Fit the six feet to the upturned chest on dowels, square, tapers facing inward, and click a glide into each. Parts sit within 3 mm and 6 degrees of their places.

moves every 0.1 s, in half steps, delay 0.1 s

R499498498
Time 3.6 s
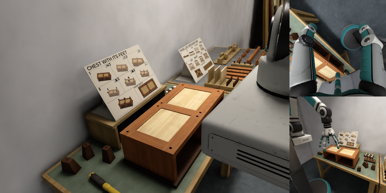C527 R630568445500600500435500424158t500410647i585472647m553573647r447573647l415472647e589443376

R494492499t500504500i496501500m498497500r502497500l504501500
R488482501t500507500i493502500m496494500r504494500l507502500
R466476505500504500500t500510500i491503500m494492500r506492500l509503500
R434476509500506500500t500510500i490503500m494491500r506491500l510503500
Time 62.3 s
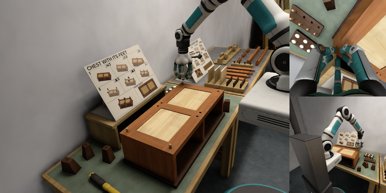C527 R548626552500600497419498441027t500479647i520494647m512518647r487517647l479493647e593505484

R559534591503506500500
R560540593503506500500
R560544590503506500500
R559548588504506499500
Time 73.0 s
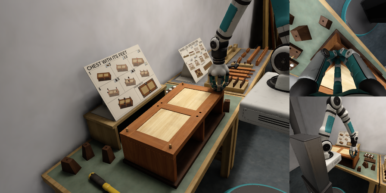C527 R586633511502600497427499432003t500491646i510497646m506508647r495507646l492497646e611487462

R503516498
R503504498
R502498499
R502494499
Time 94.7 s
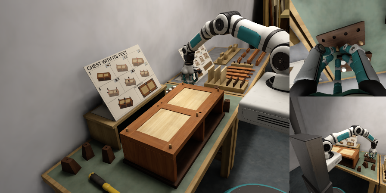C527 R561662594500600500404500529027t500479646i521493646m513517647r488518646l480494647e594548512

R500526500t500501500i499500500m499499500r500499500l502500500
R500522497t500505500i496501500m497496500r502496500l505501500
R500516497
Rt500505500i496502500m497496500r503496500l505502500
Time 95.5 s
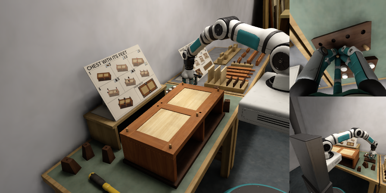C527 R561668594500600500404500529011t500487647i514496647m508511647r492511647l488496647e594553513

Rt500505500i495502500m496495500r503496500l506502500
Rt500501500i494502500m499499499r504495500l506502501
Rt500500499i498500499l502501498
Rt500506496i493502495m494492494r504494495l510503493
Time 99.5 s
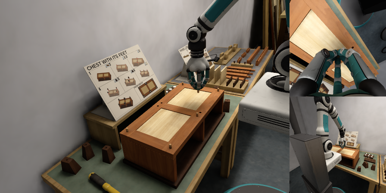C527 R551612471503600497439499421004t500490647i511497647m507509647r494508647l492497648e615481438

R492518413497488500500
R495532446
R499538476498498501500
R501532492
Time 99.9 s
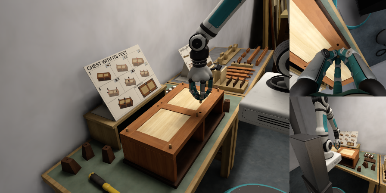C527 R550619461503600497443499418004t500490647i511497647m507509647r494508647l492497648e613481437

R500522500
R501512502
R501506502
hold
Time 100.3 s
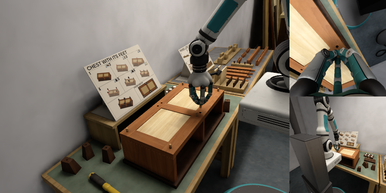C527 R550622461503600496443499418004t500490647i511497647m507509647r494508647l492497648e610482438

R503500500
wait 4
R502500503
hold
hold
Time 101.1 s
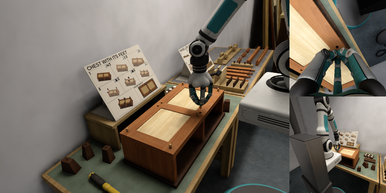C527 R550622461503600496443499418004t500490647i511497647m507509647r494508647l492497648e610482438

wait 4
R504518502
R504534502
R501528502
R501514502
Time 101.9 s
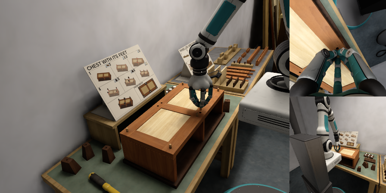C527 R550627461503600496443499418004t500490647i511497647m507509647r494508647l492497648e605483440

R503508500
R503508500500500503500r509489492l518505488
R503508500
R503508500500500500500
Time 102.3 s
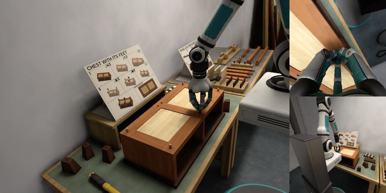C527 R550629461502600496443498418004t500490647i511497647m507509647r494508647l492497648e604483441

hold
hold
hold
R503510500t501518489i476508483m486477482r514482484l527507480
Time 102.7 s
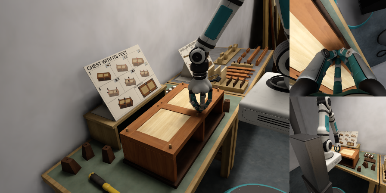C527 R550629461502600496443498418004t500491647i511497647m507509647r494508647l492497648e603484441

R503518500t501525481i467511471m480469470r520474473l536510468
R503524500t501525481i466511470m479469469r520473472l536511467
R503526500t501525481
R503526500t501525482r520474473
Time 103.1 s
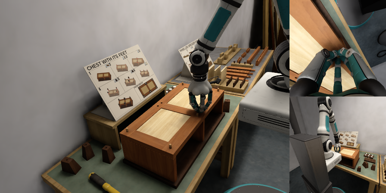C527 R550633461502600496443498418003t500492646i510497646m507509647r495508646l493498647e600485442

R503526500m477470469r520472471l535511468
R503526500
R503528500
hold
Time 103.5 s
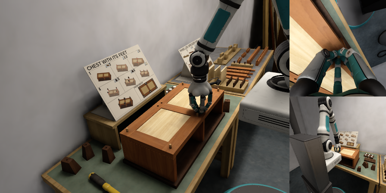C527 R550633461502600496443498418003t500492646i510497646m507509647r495507646l493498647e599485443

R503526500
R503516500
R503504500
R503498500
R503494500
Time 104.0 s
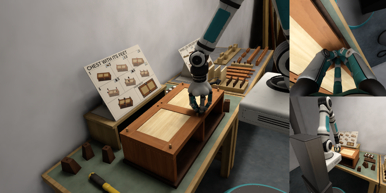C527 R550633461502600496443498418003t500492646i510497646m506509647r495507646l493498647e600485442

R503494500
R503494500
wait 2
Rt500513491i481506487m487483486r511485487l520507486
Rt500499500i499500500m500499500r500499500l501500500
Ri501500500m500501500r500501500l499500500
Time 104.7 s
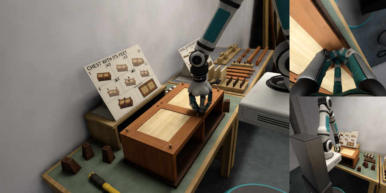C527 R550632461502600496443498418006t500490647i511496647m507510648r494509647l491497648e600485442

hold
Rt500500499i500500499m500500499r500500499l500500499
Rt500499499i500500499m500500499r500500499l500500499
Rt500496499i504499499m503503499r498503499l496499499
Rt500491500i508497499m505506498r495507499l490496498
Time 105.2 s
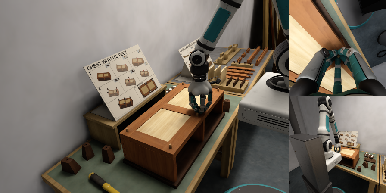C527 R550632461502600496443498418009t500488646i513496647m508511648r493510647l490497648e601484442

Rr494507500l490496499
Rt500495501i504498501m503504500r496505501l493498500
Rm501501501r499502501
Rl500500501
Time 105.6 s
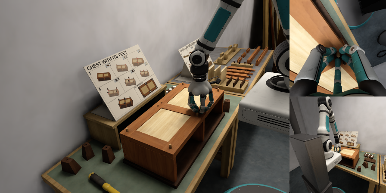C527 R550632461502600496443498418025t500480647i520493647m512517647r488517647l481494646e601484442

R503492500t500498500i501500500m500501500r500501500l499500500
R503478500r499501500
R503466510
R502460529500502500500
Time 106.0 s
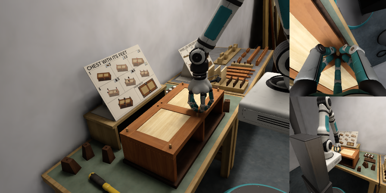C527 R550628462502600496443498418027t500479647i520493647m512517647r488517647l480494646e604483441

R502462556500506500500
R502468589500510500500
R502478612502514499500
R502486622503516500500
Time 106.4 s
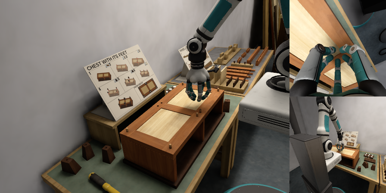C527 R550621483502600496436498423027t500478647i520493647m512518647r487518647l480494646e606483445

R500490623503516500500
R503494623503518500500
R503496623503520500500
R501498624503520500500
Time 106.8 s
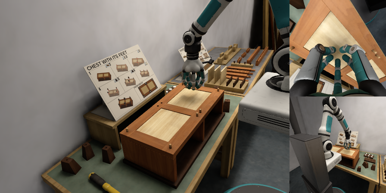C527 R550619507501600497427498432027t500478647i520493647m512518647r487518647l480494646e602487456

R501500624503520500500
R501504624504520499500
R503508623504520499500
R503514620503522500500
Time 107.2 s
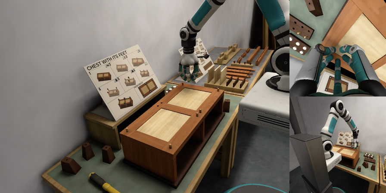C527 R550621538501600498416500445027t500478647i520493647m512518647r487518647l480494646e597495471

R502522619503522500500
R501530617503520500500
R502544612503518500500
R500558603503516500500
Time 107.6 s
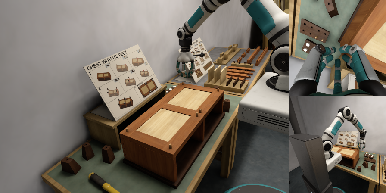C527 R550628561501600498410500457027t500478647i520493647m512518647r487518647l480494646e593509488

R501574587504514502500
R501586567504512502500
R501588544503510500500
R500580523503506500500
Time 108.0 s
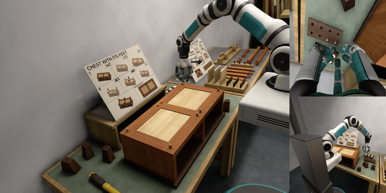C527 R550646576501600499406500466027t500478647i520493647m512518647r487518647l480494646e589527501

R499566508
R500550503501502502500
R502536499
R500522497
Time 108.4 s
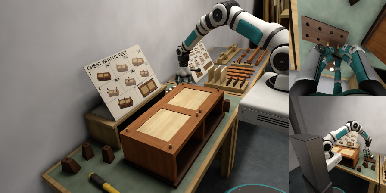C527 R550659578500600500405500468027t500478647i520493647m512518647r487518647l480494646e588535505

R499510498
hold
hold
hold
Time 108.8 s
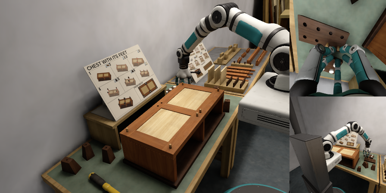C527 R550659578500600500405500467027t500478647i520493647m512518647r487518647l480494646e588536505

hold
hold
R502498496
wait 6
R500512497
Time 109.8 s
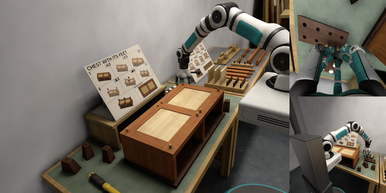C527 R550660578500600500405500467027t500478647i520493647m512518647r487518647l480494646e588536505

R499524498
R500530500
R500528500t500502500i498501500m499498500r501499500l501500500
R503524498t500505500i495502500m497496500r503496500l504501500
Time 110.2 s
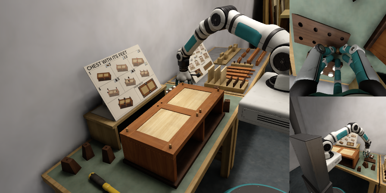C527 R549667578500600500405500467026t500479647i520494647m512517647r487517647l480494646e587541506

R502514499t500505500m497496500
R502506499t500505500i495502500m497495500r503496500l504501500
Rt500505500i495502500m497495500r503496500l505501500
Rt500505500i495502500m497495500r503496500l505501500
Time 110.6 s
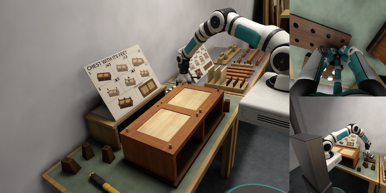C527 R549668578500600500405500467014t500486647i514496647m509512647r491513647l485495647e587542507

Rt500505500i494501500m497495500r503495500l505502500
Rt500505500i494501500m496495500r503495500l505502500
Rt500505500i494502500m496495500r504495500l505502500
Rt500501499i494502501m499499499r502498499l506502499
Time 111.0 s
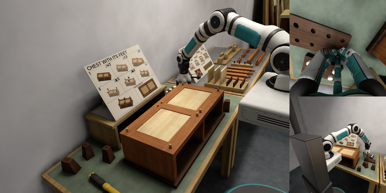C527 R549668578500600500405500467007t500489648i511496648m507509649r493510648l488496648e587542507

Rt500504497i494502496m496495496r504495496l505502497
Rt500508495i488504491m493490492r507490492l510503493
Rt500512494i483506487m489485489r510486490l514505490
Rt500512494i482506488m489485489r510486490l515505490
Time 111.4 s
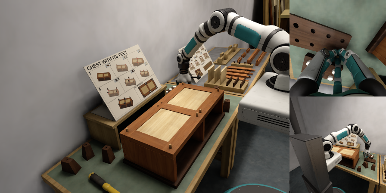C527 R549668578500600500405500467005t500490647i510497648m506508647r493509647l490497647e587542507

R502496499t500508496i487504492m492489493r508490493l510503494
R502490499
R502484499t500508495
R500478497
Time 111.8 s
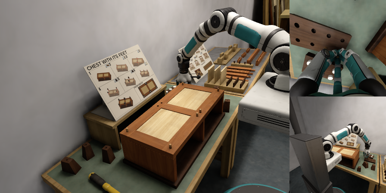C527 R550666578500600500405500467005t500490647i509497648m506508648r493509647l490497647e587541506

R500474497
R502472499
R502478499
R502488499
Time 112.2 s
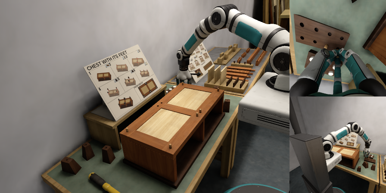C527 R550662577500600500405500467005t500490647i509497648m506508648r493509647l490497647e587537505

hold
hold
R499482498500498500500
R496464495500496500500
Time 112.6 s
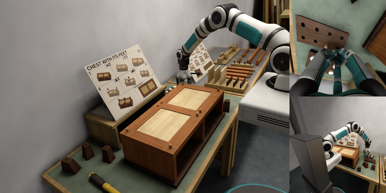C527 R549660578500600500406500467005t500490647i509497648m506508648r493509647l490497647e588536505

R488436487500494500500
R476414475500490500500
R457404463500486500500t500509495i486505491m492488492r508489493l511504493
R441408445498484501500
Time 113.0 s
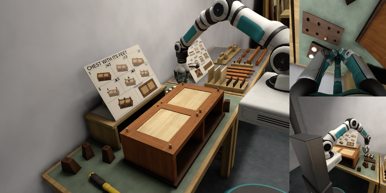C527 R544643573500600500408500460005t500490647i509497648m506508648r493509647l490497647e587525498

R430420430498482501500t500510495i485505490m491487491r509488491l513505492
R426430423500480500500t500510494i484505489m491487490
R426442413500478500500t500511494i483506489m490486490r510487490l514505491
R429450406498476501500t500510495i485505490m491487491r509488492l512504493
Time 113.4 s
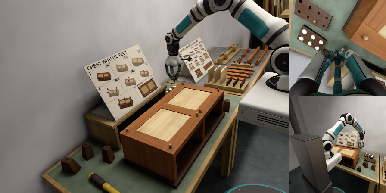C527 R527628556500600500415500447004t500490647i509497647m506508647r494508647l490497647e583514486

R432458401498476501500t500509495i486505491m492489492r508490492l511504493
R436462395498476501500m492488492r508489492l512504493
R442466391498478501500
R450470387500478503500t500510494i485505490m491487491r509488491
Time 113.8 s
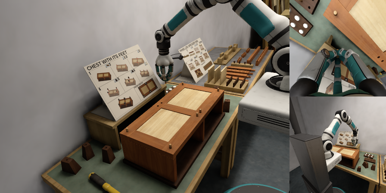C527 R511619530499600500428499431005t500490647i509497647m506508647r493508647l490497647e579506474

R458474384500478503500i484505489m491487490l513504492
R462476381498480501500t500511494i483506489m490486490r510487491l514505492
R468480379498482501500i483506488m490485489r510486490l515505491
R475484381498484501500m490486489
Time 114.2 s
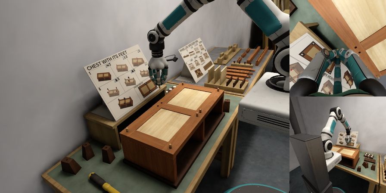C527 R504615506498600500438499422004t500490647i509497647m506508647r493508647l490497647e579499461

R484494392498488501500
R492504410498492501500t500511493
R498520441
R500528470
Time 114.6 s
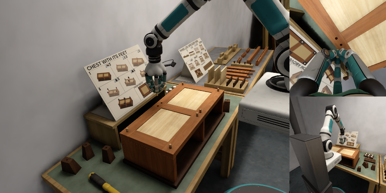C527 R501616487498600500443498418004t500490647i509497647m506508647r493508647l490497647e580496453

R502528489
R502520496
R502514499
R503508500
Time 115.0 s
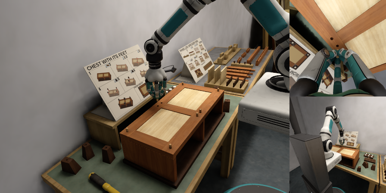C527 R501621485498600499443498418004t500490647i509497647m506508647r493508647l490497647e577498453

hold
hold
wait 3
R504498502
hold
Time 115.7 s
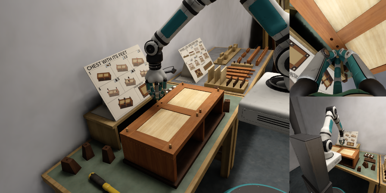C527 R501622485497600499443498418004t500490647i509497647m506508647r493508647l490497647e577498453

hold
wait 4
R503516500501500502500
R504532499502500503500
R504528499
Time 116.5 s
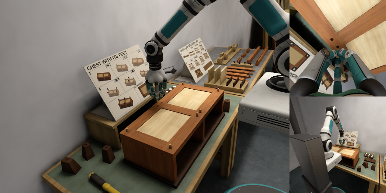C527 R501626485496600500443498418004t500490647i509497647m506508647r493508647l490497647e576499454

R503514500
R503508500
R503508500
R502508499
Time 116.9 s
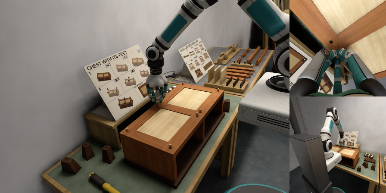C527 R501629485496600500443498418004t500490646i509497647m506508647r493508647l490497647e575500454

R503506500
R503504500
R503504500
hold
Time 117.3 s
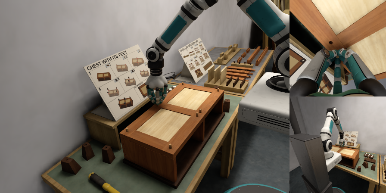C527 R501629485496600500443498418004t500490646i509497647m506508647r493508647l490497647e574500454

hold
R503510500t500513492i479506485m488483487r513484486l519506487
R503518500t500521486i469509475m482475477r519475476l528509477
R503524500t500525483i465511469m479471471r522471470l533511471
R503526500t500525482i465511468m479471470
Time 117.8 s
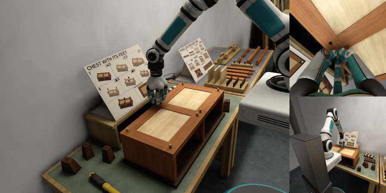C527 R501631485496600500443498418003t500491646i509497647m506507647r494508647l491497646e573501455

R503528500
R503528500i466511469m478471469r521471470
R503528500
R503528500
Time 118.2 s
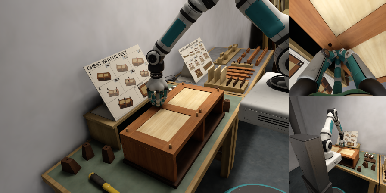C527 R501633485496600500443498418003t500491646i508497646m506507647r494508646l491497646e572502455

hold
R503526500
R503516500
R503504500
R503498500
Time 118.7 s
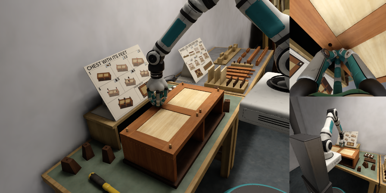C527 R501633485496600500443498418003t500491646i508497647m505507647r494508646l491497646e573502455

R503494500
hold
R503494500t500523484i469511473m480473473r520474474l530510475
Rt500525481i466511469m479471469r521471470l532511471
hold
